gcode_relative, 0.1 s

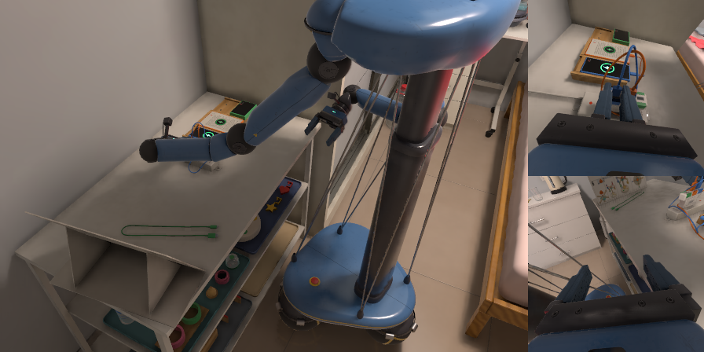R 234 -18 111, 6 91 -41, 100 -6 0, 92. L 589 303 105, 18 -89 -43, -98 -20 2, 18. Base. Camera -438 1085 1054, 48 -57 -67, -77 -64 -1

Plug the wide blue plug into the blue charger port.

T2 G91 G1 X0.2 Y2.2 Z1.0 A0.0 B0.0 C0.0 S29.6
